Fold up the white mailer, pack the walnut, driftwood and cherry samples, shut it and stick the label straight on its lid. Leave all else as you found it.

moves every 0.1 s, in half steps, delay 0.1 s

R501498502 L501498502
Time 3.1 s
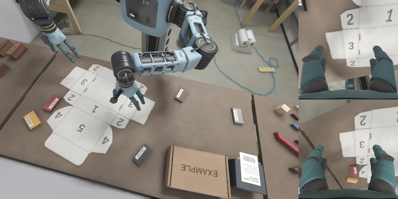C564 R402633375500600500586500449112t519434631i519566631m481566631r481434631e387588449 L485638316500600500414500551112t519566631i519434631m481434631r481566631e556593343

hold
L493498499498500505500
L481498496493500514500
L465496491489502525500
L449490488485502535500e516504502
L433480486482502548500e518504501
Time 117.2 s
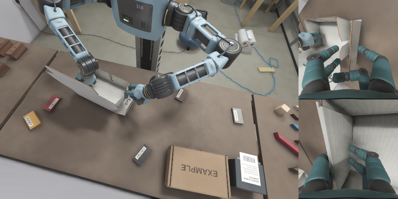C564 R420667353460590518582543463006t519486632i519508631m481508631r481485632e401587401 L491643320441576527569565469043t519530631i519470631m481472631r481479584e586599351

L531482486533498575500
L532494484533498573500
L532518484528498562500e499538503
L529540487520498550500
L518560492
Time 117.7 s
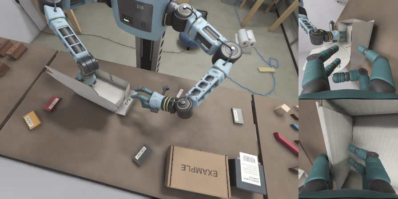C564 R420667353460590518582543463006t519486632i519508631m481508631r481485632e401587401 L497642317413530540528595488043t519530631i519470631m481472631r481479584e590607354

L508570499504498509500
L497572503498500496500
L487566510495500489500
R499506503502498505500 L474550516
R500506504503498507500 L462530519
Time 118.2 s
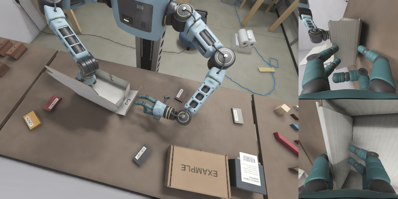C564 R420667353460590518582544463006t519486632i519508631m481508631r481485632e401587401 L497656317412525540522597490043t519530631i519470631m481472631r481479584e586612353

R500506504505500511500 L459512521
R499506503505500511500 L457502521501500502500
L461496520504500509500
L464492518506500513500
L477494512505500511500
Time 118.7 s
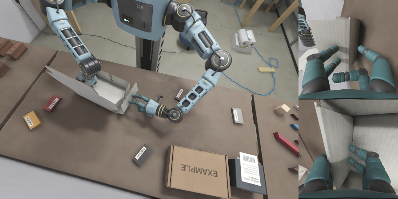C564 R420667353456588519580548464006t519486632i519508631m481508630r481485632e403588399 L489658321411523540521597490043t519530631i519470631m481472631r481479584e584615351

hold
L495498502
hold
hold
Li500501501
L494494505
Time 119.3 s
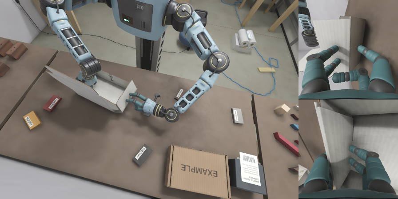C564 R420667353456588519580548464006t519486632i519508631m481508630r481485632e403588399 L487658322411519541517598492043t519530631i519470631m481472631r481479584e583616351

L481488511502498504500
L472482515
L466480517501500502500i500499499
L464478518498500495500i500498499
R500504504500500500500 L464478518494500487500i500497498
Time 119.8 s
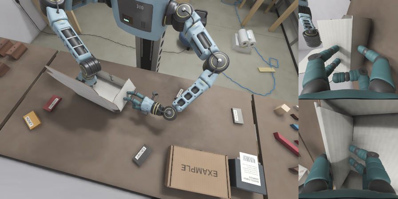C564 R420667353456588519580548464006t519486632i519508631m481508630r481485632e403588399 L482655324410517540516598493042t519530631i519471631m481472631r481479584e582615351

R498504505497500493500 L464480518488500473500i500497499
R496504506492500482500 L466484517480500456500i500499500
R496504506489500474500 L470490516473500444500i500501501e484432479
R494502505486500469500 L473496514469500435500t500499500e471424474
R494502505485500467500 L477500512467500431500t499498500
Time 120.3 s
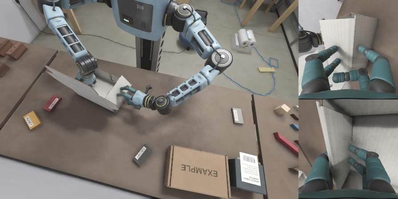C564 R420667353466593515585537461006t519486632i519508631m481508630r481485632e397587404 L476652327419546537542589481045t519530631i519469631m481472631r481479584e581604347

R494504505486498469500 L478504510466500430500
R494504505486500469500 L480506509466500430500
R495506504486500469500 L482510508466498430500t500501500
R496506506487500471500 L484512507467498427500t501501500
R496506506488500473500 L485514507467498427500
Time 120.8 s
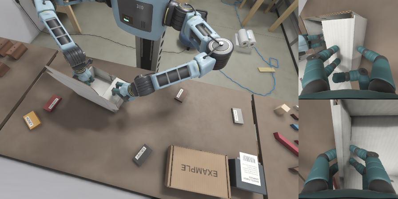C564 R419667353488599504590512459005t519488631i519509631m481509631r481487631e387588414 L472655329454586521578551464043t518529631i519470631m481472631r481479584e565588341

R497506503493500479500 L486516504466500430500
L489518505467500431500
Rt500507497i500493497m500493497 L493518503470500432500e362458514
L496518502471500436500
R501506502499500498500 L500516500471500436500
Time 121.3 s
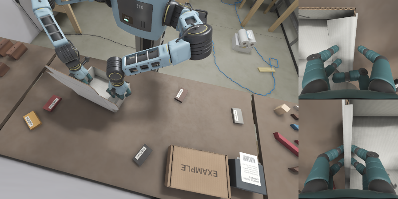C564 R419667353499600500591501459005t519489630i519510632m481509631r481488630e384590417 L471658329502600498591497458043t519529631i519470631m481476630r481479584e538577342

L501514502472500438500
L503512503473498440500
L503510503476498441500
Rt500505498i500492497r500508497 L507508501481500452500
L515504500489500470500
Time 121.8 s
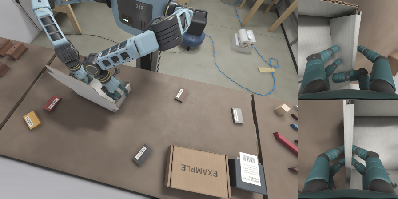C564 R418667353500600499591500459005t519490630i519511632m481510632r481489630e384590418 L472659328544587479580451465043t519529631i519470631m481475630r481479584e514578349

L523502497
L525500493
L529498491
L531498491i500505499
L529498491i500511498
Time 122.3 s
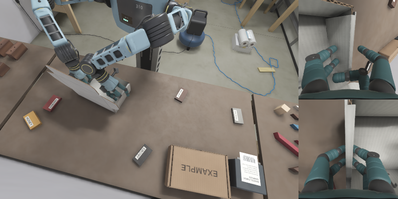C564 R419667353500600499591500459005t519491630i519512632m481511632r481490630e384590418 L474658327551583475575444466049t519529631i519464632m481467630r481479584e515577349

Ri500489496m500490496r500506498 Li500517497
R498506505t500503499 Lm500509500
Lm500510500
hold
hold
Rm500488496 Lt500484500i500499500m500499500
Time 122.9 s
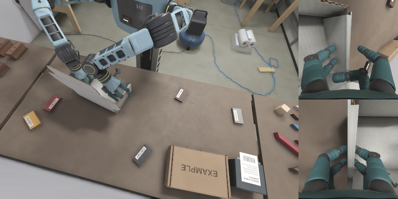C564 R419667353500600499591499459005t519492629i519513632m481513632r481492630e384590418 L476657326550583475576444466051t519529631i519462631m481463631r481479584e516576349

Ri500487495r500504498 Lt500480498
Rt500502500 Lt500475493i500504500m500503501
Lt500476490i500516500m500513501
Lt500478489
Lt500481489
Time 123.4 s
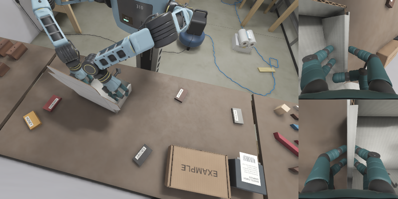C564 R419667353500600499591499459005t519492630i519513632m481512632r481491630e384590418 L477657326550583475576444466026t519501625i519459632m481461631r481479584e516576349

Rm500488495 Lt500480486i500515499
Lt500480485m500514500
Li500517499
Rt500502499
Rr500504499
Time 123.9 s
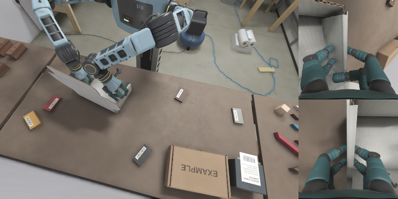C564 R419667353500600499591500459005t519492630i519513632m481512632r481491630e384590418 L477656326549583475576445465024t519498624i519458632m481459631r481479584e517575349

hold
hold
L507510501503496497500
L507510501504496500500
L509510500505496502500
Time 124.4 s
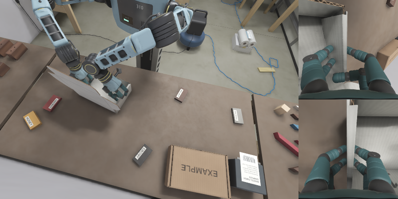C564 R419667353500600499591500459005t519491630i519513632m481512632r481491630e384590418 L477656325548584476577446465023t519497624i519458632m481459631r481479584e518575348

L507510501506498504500
L507508501506498504500
L507508501504496505500
L505508502503496503500
hold
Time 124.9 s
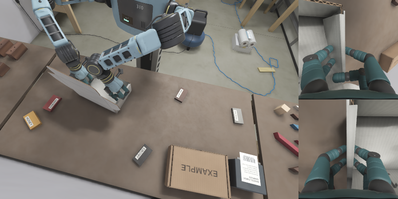C564 R419667353500600499591500459005t519491630i519513632m481512632r481491630e384590418 L478657325542588478580453463020t519494622i519458632m481459631r481479584e522574347

Rt500501499i500487494m500488495r500503498
hold
hold
Rt500502500i500487495r500504499
hold
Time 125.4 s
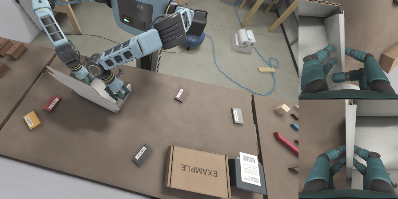C564 R419667353500600499591500459005t519491630i519512631m481511631r481490630e384590418 L478657325542588479580453463020t519494622i519458632m481459631r481479584e522574347

Rr500504499
hold
hold
hold
hold
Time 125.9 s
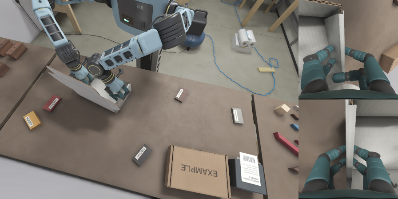C564 R419667353500600499591500459005t519491630i519512631m481511631r481490630e384590418 L478657325542588479580453463019t519493622i519458632m481459631r481479584e522574347

hold
hold
hold
hold
hold
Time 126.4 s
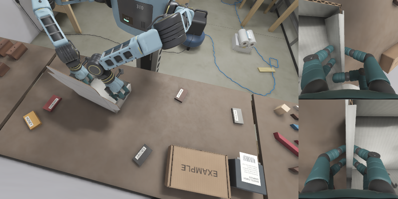C564 R419667353500600499591500459005t519491630i519512631m481511631r481490630e384590418 L478657325542588479580453463018t519493621i519459632m481460631r481479584e522574347

hold
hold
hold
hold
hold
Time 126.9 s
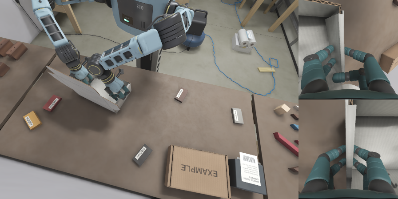C564 R419667353500600499591500459005t519491630i519512631m481511631r481490630e384590418 L478657325542588479580453463018t519493621i519459632m481460631r481479584e522575347

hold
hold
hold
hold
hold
